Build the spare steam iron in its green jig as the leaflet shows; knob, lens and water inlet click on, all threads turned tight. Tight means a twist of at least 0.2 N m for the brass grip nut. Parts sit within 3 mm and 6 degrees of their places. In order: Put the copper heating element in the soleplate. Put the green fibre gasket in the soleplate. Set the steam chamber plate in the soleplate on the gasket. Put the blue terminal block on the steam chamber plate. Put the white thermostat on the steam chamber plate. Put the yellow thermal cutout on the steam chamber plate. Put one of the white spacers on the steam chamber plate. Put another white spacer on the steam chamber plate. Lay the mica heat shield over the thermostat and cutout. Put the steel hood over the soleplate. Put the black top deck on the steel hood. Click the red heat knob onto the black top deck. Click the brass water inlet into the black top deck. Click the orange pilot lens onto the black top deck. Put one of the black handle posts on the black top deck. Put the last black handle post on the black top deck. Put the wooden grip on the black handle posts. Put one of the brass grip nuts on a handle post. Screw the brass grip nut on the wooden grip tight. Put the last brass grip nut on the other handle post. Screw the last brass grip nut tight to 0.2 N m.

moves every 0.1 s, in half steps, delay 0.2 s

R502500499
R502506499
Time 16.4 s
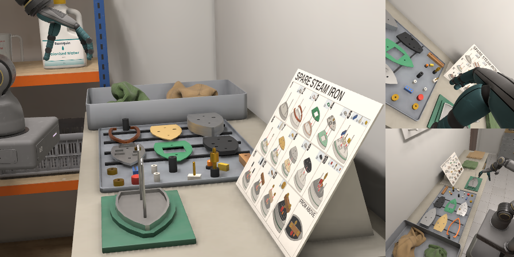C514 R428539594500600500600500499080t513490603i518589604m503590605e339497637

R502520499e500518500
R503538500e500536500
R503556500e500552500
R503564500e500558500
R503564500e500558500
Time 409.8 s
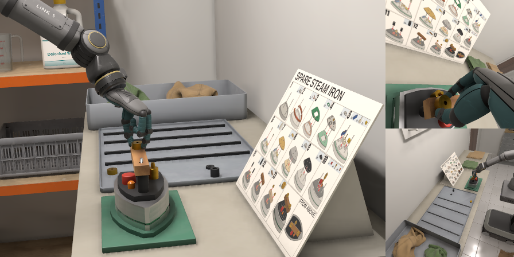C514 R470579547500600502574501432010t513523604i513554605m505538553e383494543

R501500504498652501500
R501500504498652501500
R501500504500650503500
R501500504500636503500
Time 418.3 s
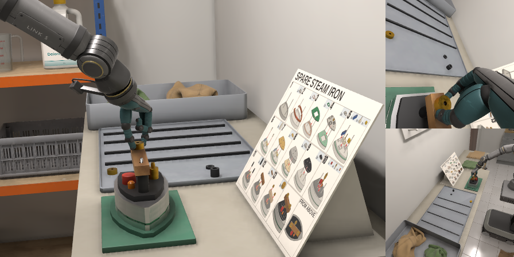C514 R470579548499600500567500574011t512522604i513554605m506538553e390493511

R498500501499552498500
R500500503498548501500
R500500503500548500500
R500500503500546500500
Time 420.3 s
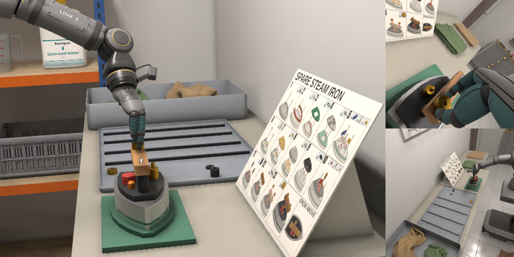C514 R470579547501600501520501402011t513523604i513554605m506538553e390501551

R501500504500642503500
R501500504500628503500
R501500502500602503500
R501498502500578503500
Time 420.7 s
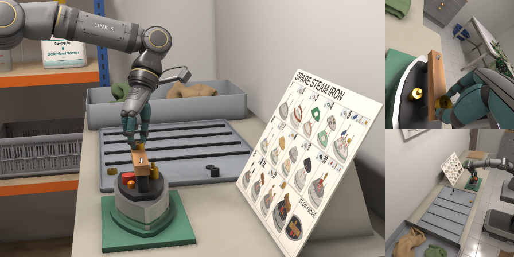C514 R470579548501600500436501423010t513524604i513555605m506538553e408520553

R500498500500550503500
hold
hold
hold
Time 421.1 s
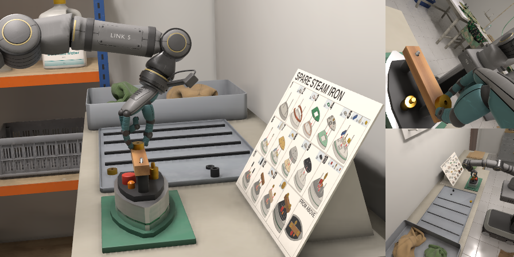C514 R470579548501600500414500449010t513524604i513555605m506538553e414526549

R500498500501500502500
hold
hold
R500498500500492500500t501507498i501490497
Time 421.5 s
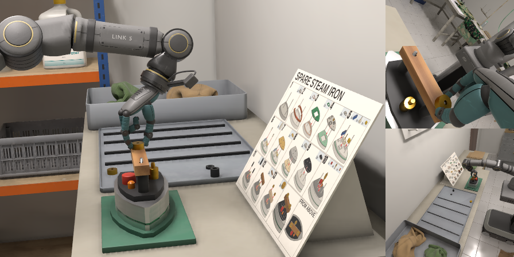C514 R470579548500600500412500452010t514524604i513555605m506538553e415527548

R502498499500486500500t500502500i500497500
R502498499500474500500t500499500i500501500
R502498499501460502500t500499500i500501500e483480511
R500498500500438500500t500498500i501501500
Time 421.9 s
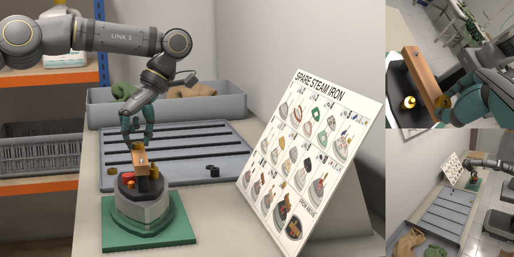C514 R470579548500600500414500448011t514523604i512556606m506538553e414526549

R500498500500416500500t500497500i500502500
R500498500500392500500t500496500i500503500
R500498500500370500500t500497500
R499498498500356500500
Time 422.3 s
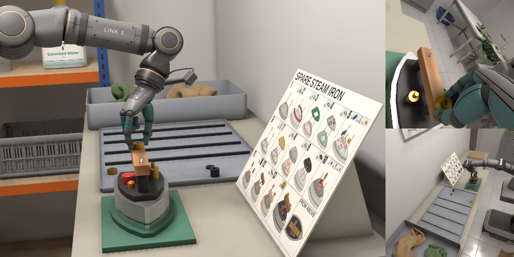C514 R470579548500600500436500423015t514521604i513559606m506538553e410522551

R499498498500350500500m500499504
R499498498499348498500t499499500m500500505
R499500498499346498500m500500505
R498500501500346500500m500500505
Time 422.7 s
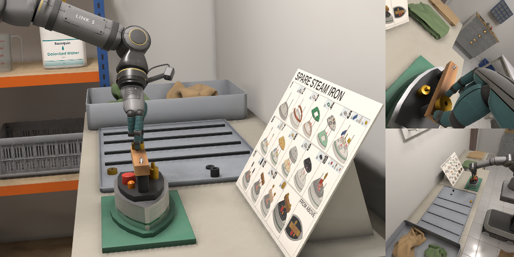C514 R470579548500600501517501402018t513518604i513561606m506537556e393504552

R497502502500348500500t500499501m500499504
R497502502500354500500m500499503
R497502502502362499500t500499500
R500500500502378499500
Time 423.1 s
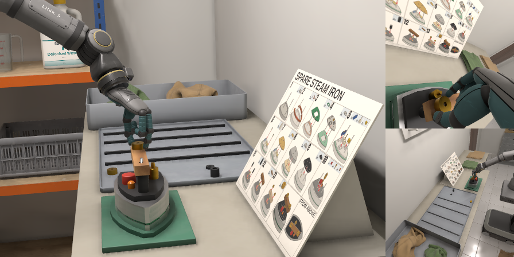C514 R470579548499600500579501438019t513517605i513561606m506537561e384494543

R502498499502396499500
R505496496500412497500
R505494496500430497500
R505496496500444497500
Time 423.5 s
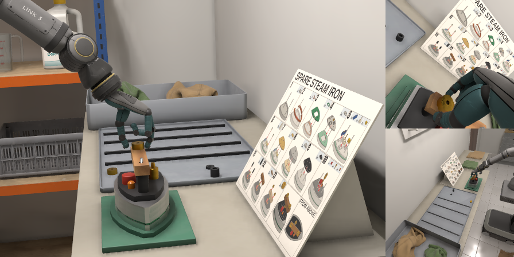C514 R469580548498600500600502500019t513517604i513561606m506536562e380490531

R503496498502464499500
R502498499502480499500
hold
hold
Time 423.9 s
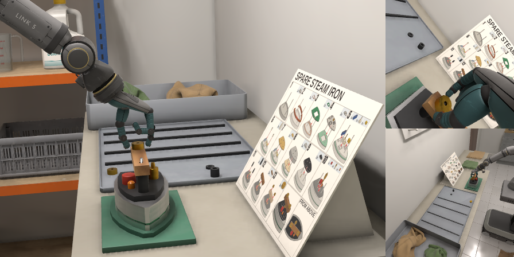C514 R470579548500600500596500529019t513517604i513561606m506536562e381489523

hold
hold
Rt500505500i500494500
R502500499
Ri500493499
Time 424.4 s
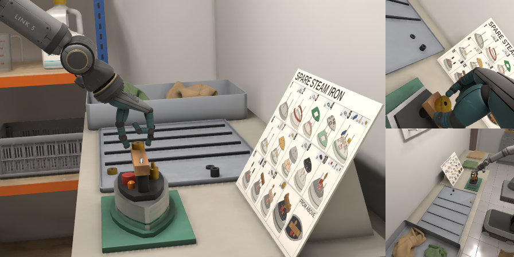C514 R470579548500600500595500531019t513517604i513561606m506536562e382489522

Rt500504500i501493499
Rt500501500i500497499
Rt500506498i501492498m500500499
Rt501511497i502488496m500500497
Rt501513497i502486496
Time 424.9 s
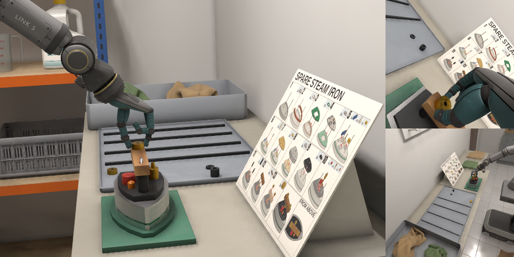C514 R470579548500600500595500531011t513522604i513554605m506536560e382489522

Rm500500497
Rm500500497
R500500500500502500500
R502500499500506500500m500500497
R500500500500514500500
R500500500500524500500
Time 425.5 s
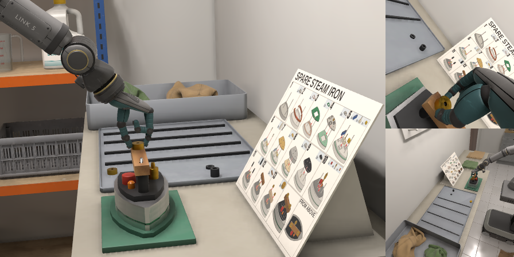C514 R470579548500600500595500530010t512522604i513554605m506536557e382489522

R500500500500536500500m500501498
R499500498500544500500
R499500498500552500500
R499500498500558500500
